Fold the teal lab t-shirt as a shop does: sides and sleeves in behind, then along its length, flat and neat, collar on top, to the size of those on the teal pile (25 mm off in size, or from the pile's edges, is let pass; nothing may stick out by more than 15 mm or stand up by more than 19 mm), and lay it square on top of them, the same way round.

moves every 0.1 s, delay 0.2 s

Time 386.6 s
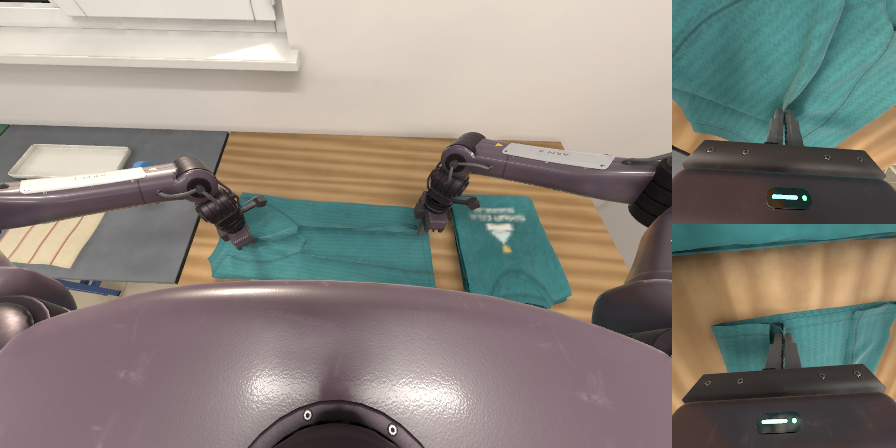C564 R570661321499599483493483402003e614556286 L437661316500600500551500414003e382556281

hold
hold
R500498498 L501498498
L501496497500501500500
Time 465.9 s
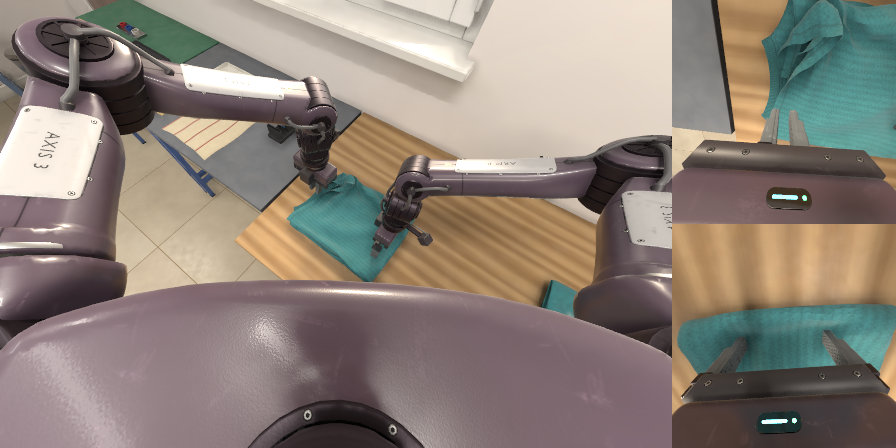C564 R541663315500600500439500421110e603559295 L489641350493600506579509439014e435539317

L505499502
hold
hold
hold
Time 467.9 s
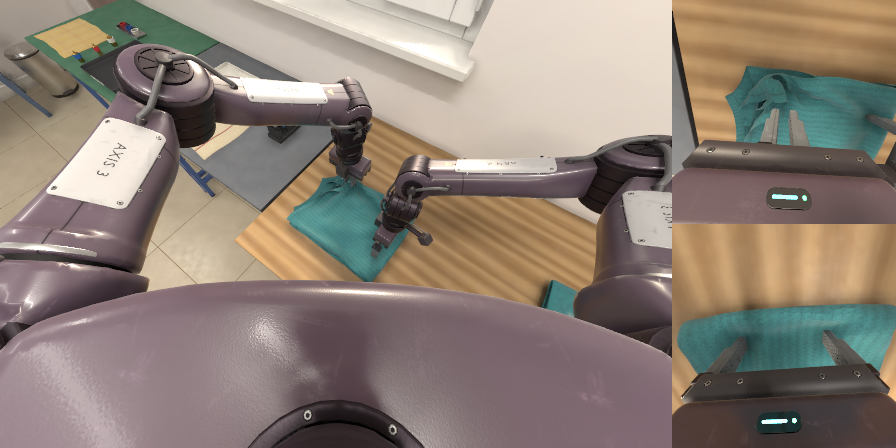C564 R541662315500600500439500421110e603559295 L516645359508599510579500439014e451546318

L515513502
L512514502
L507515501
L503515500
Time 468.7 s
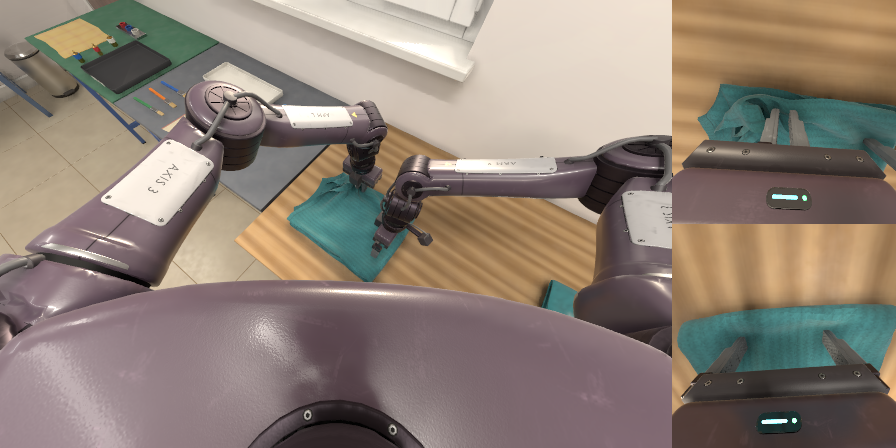C564 R541662315500600500439500421110e603559295 L525657361508599511579500439014e465554315

L497503500
L497500501
L495499502
L493500503
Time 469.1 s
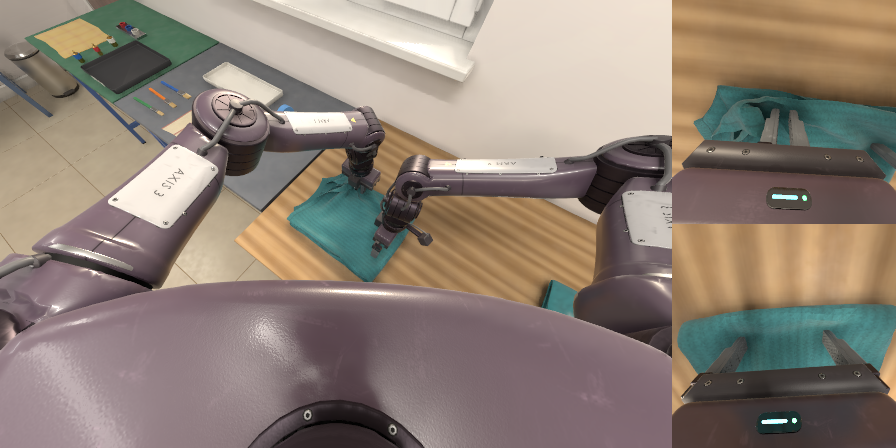C564 R541662315500600500439500421110e603559295 L525660362508599511579500439014e465557314

L492500504
L491500505
L490500506
L490500507
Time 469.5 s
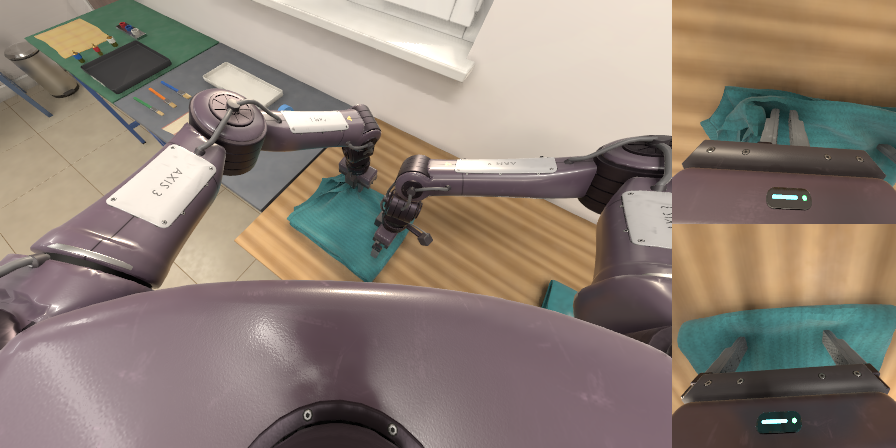C564 R541662315500600500439500421110e603559295 L522660364508599511579500439014e464557315

L489500507
L488500507
L487500508
L486500509
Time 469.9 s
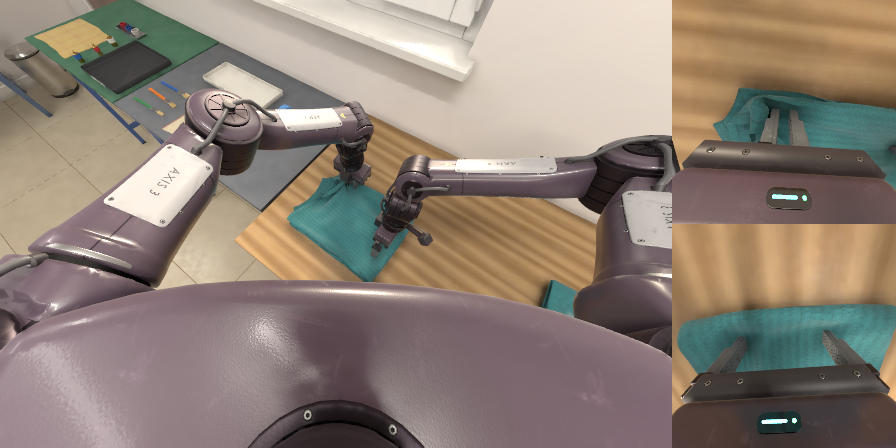C564 R541662315500600500439500421110e603559295 L518660367508599511579500439014e463557315

L486501508
L487501508
R500503499 L486500508
L486500508
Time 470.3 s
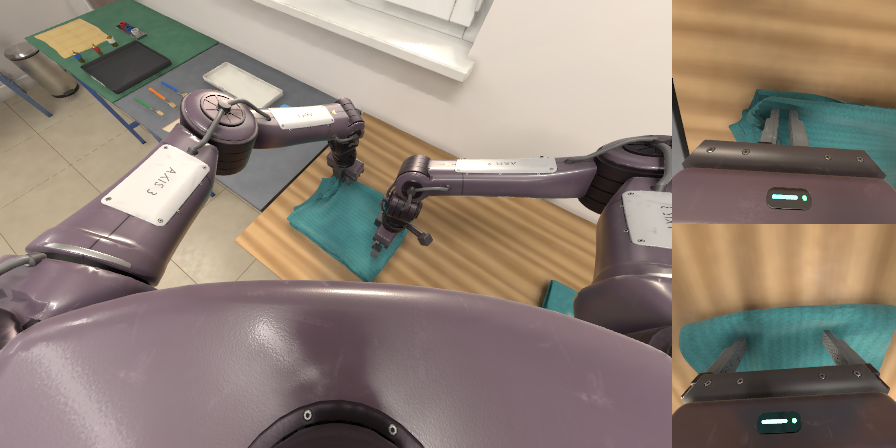C564 R541662315500600500439500421110e603559295 L513661372508599511579500439014e461558315

L485500509
R500502499 L485500509
L486500509e502500499
L488499507
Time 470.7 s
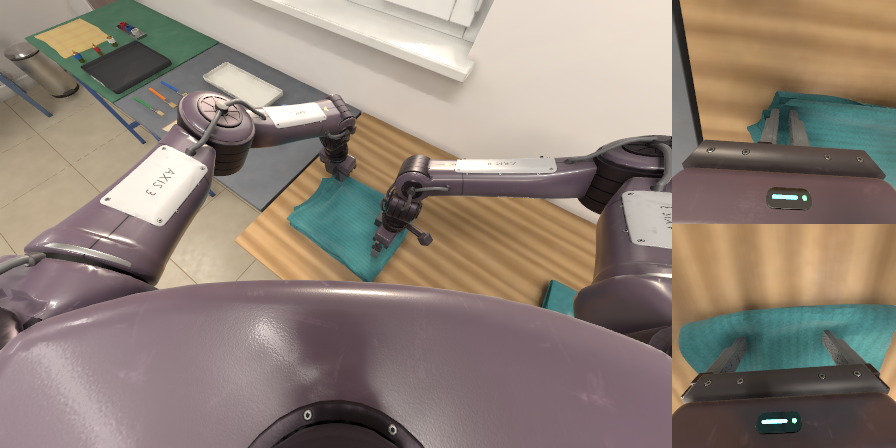C564 R541663315500600500439500421110e603559295 L507661376508599511579500439014e459558316

L492497504
L494494502
L496488500
L497484499
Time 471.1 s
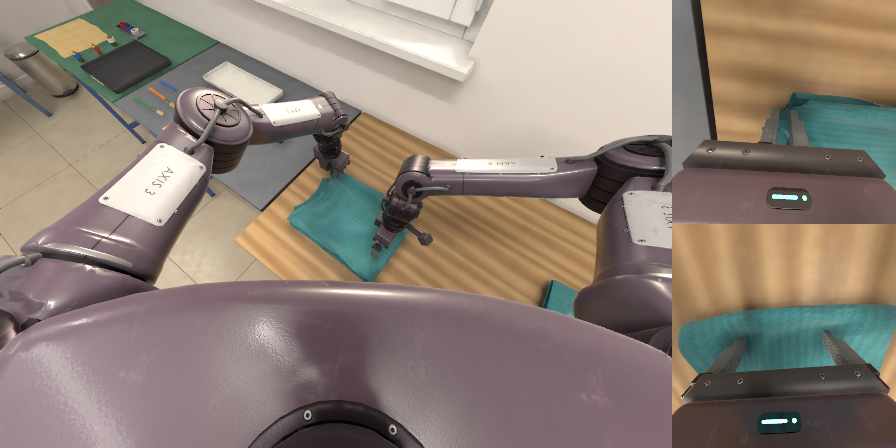C564 R541662315500600500439500421110e603559295 L503661379508599511579500439014e459557316

L496483498
L497484497
L497485496499500501500
L497487494498500502500
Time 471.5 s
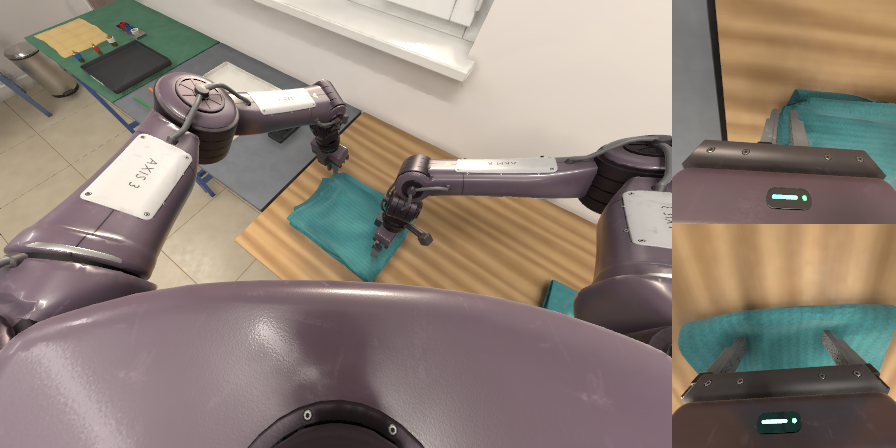C564 R541662315500600500439500421110e603559295 L501654379508599511579500439014e455553317

L496487493498500501500
L495488492498500501500
L494488492498500502500
L494489490498500502500
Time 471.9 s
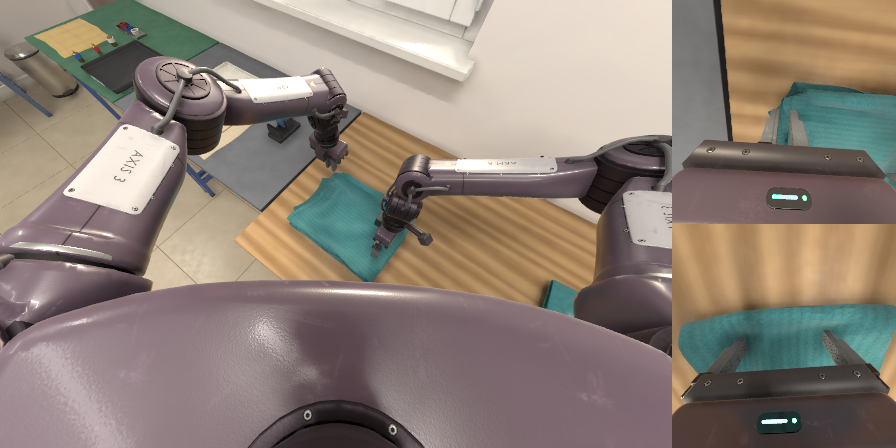C564 R541662315500600500439500421110e603559295 L500648377507599509579500439014e453549317

L493489490498500501500
L492490489498500501500
L492490488498500501500
L492490487498500502500
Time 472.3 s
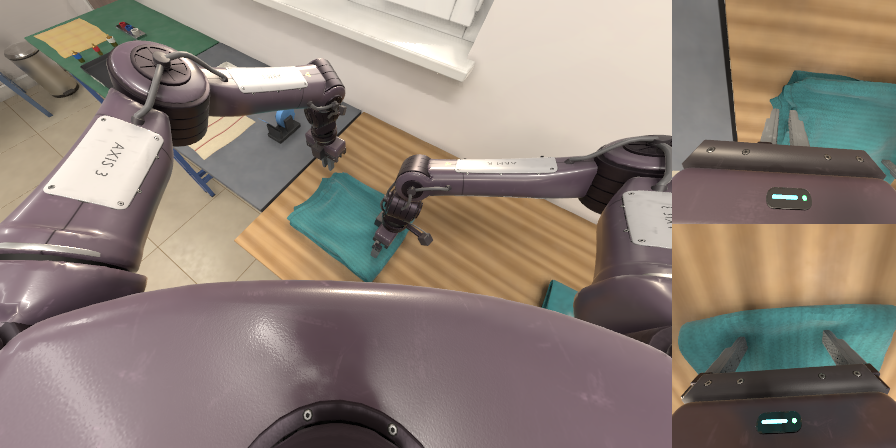C564 R541662315500600500439500421110e603559295 L497644374504600506579500439014e449545318

L493491486498500502500
L493492487498500501500e496491499
L493494488498500501500e495492499
L494494488
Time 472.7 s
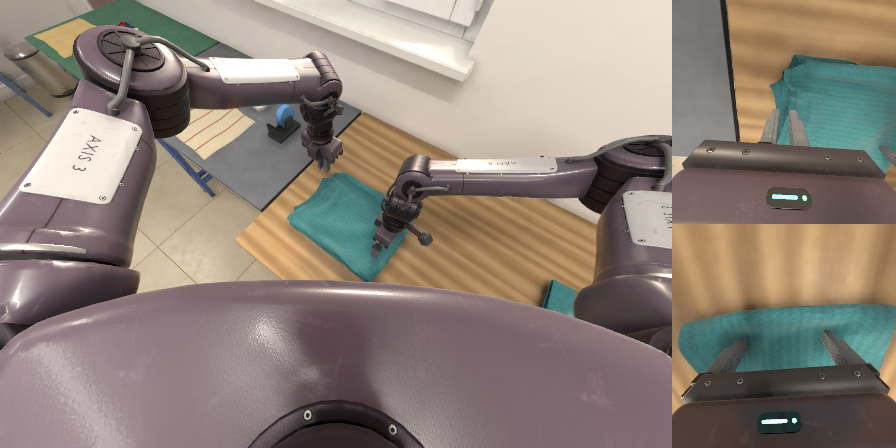C564 R541662315500600500439500421110e603559295 L495639368502600503579501439014e445541318

L495495489499500501500
L495496491499500501500
L496497493
L498498495499500500500
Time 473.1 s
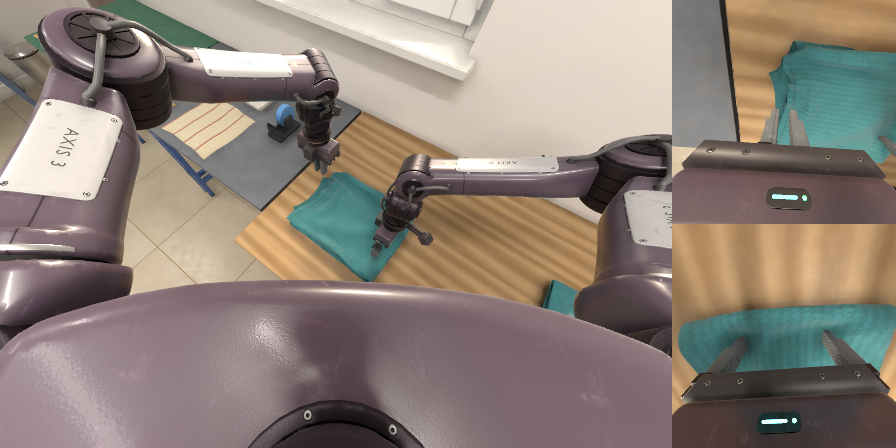C564 R541662315500600500439500421110e604559295 L492637364500600501579501439014e441537317

hold
hold
R500500499 L499500498
R500498499 L499500496
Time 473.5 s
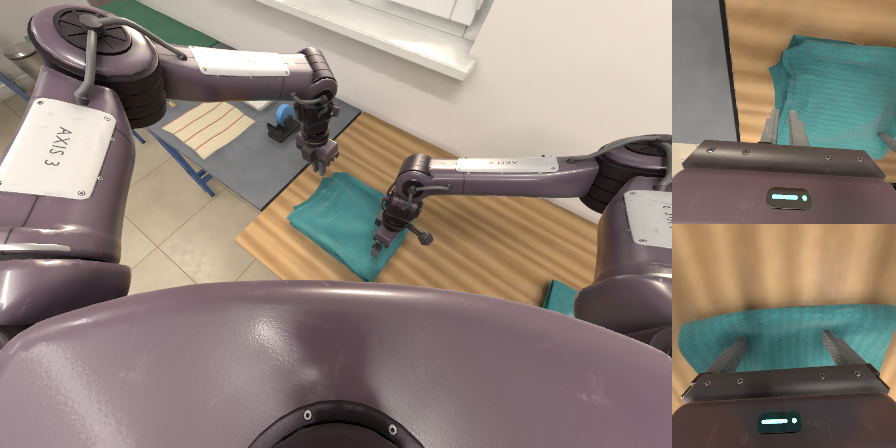C564 R541662315500600500439500421110e604559295 L491636363500600500579500439014e440537317

R499495499 L498500495
R499491499 L498499494500500500503
R499488499 L497499492
R500486499500500500497 L497499490500500500504
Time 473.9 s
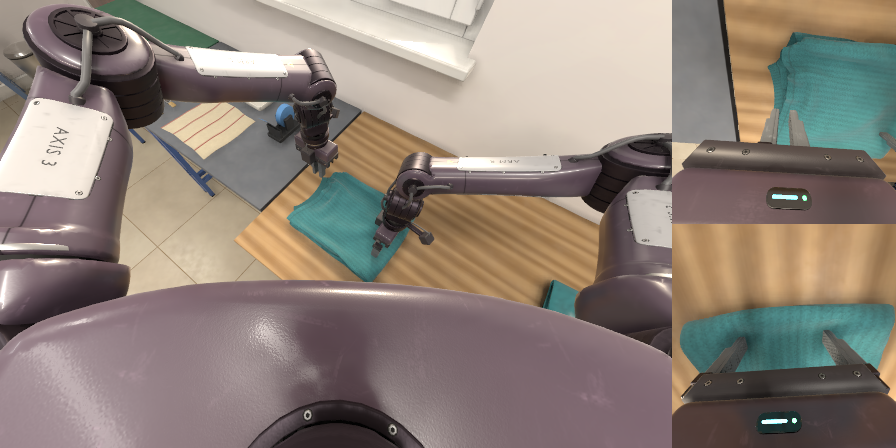C564 R541660315500600500439500421110e604558295 L491636361500600500579500439014e439537317

R500486499500499500500 L497500490
R499487499500497500497 L497500489
R499487502500492500497e497489503 L497500488
R498486505500487500497 L497500488500500500504
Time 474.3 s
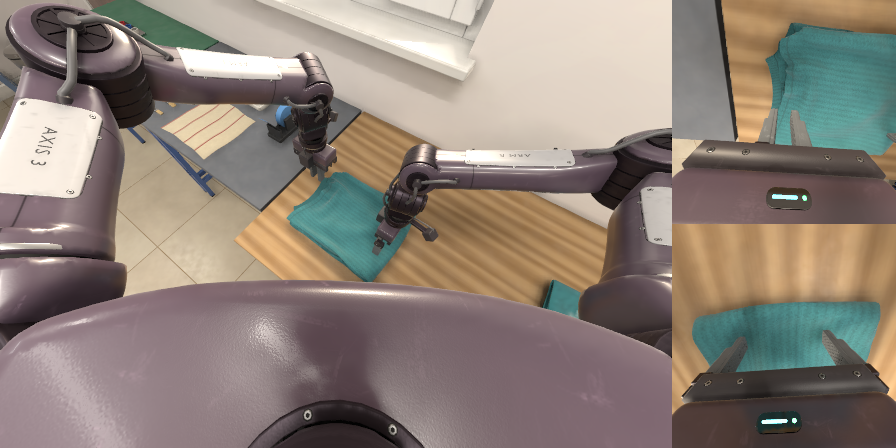C564 R541655315500600500440500420107e605556294 L490636357500600500579500439018e436536316

R497487508500485500500 L497501488
R497488510500485500497 L497502488
R496487514501485500497 L497501488
R495488517501484500500 L498501488500500500503
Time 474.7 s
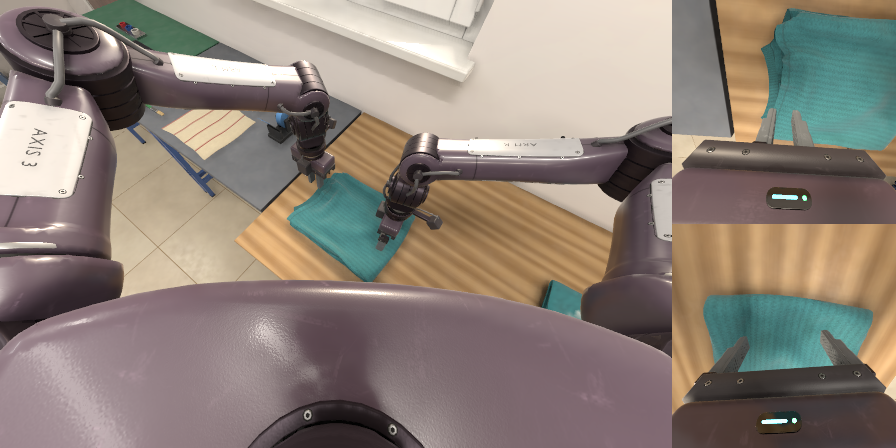C564 R541650318500600500457500410104e604552295 L489638353500600500579500439022e433537316

R494489518500484499497 L498501488
R494491518500485499500 L498501488
R494493518500485500497 L498501488
R494494518500484500497 L498501488500500500504
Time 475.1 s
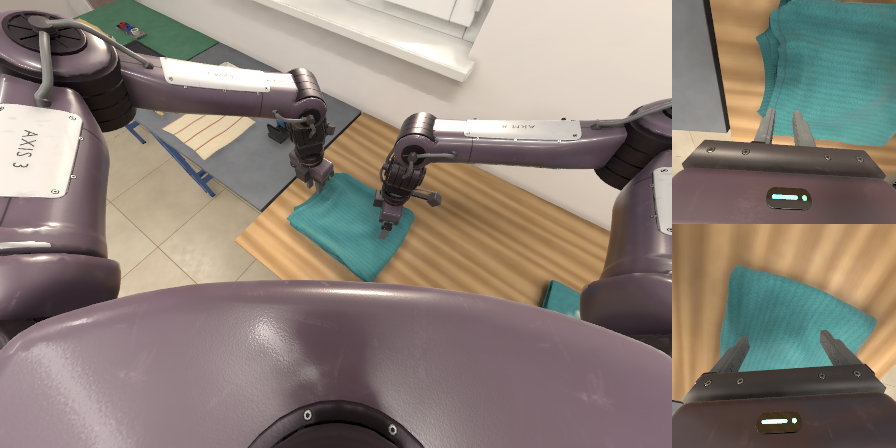C564 R538645326500600500480500402101e601549298 L488638348500600500579500439025e430537315

R494496516501485500497 L498501489
R494498515501486500497 L499501489
R494499515500486500497 L499501488
R493499514500487500497 L499501488500500500503
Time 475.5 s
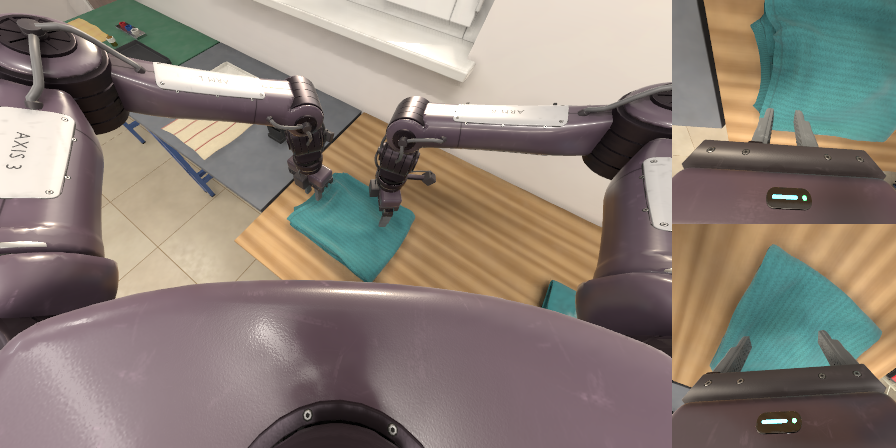C564 R536643334500600500503500400095e597547301 L487639343500600500579500439029e427537314

R493499514500487500497 L499502489
R493499514500487500497e484496507 L500502489
R492500514501487500497e484495507 L500502489
R492500514501487500497 L500503489
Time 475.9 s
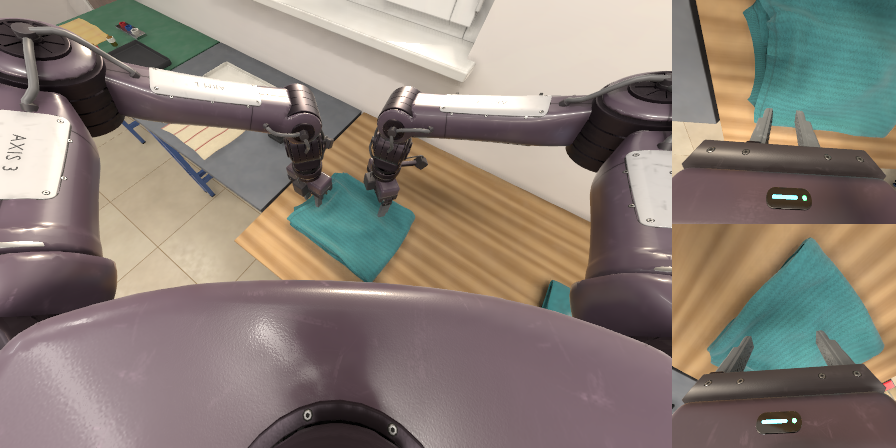C564 R533643341500600499524499403089e591546304 L487640338500600500579500439032e425538314

R492500514500488500497 L500503488
R492501514500488500497 L500504488500500500504e500499500
R492502515501487500497 L500504489e500500500
R492501515501487500497 L501504489500500500505
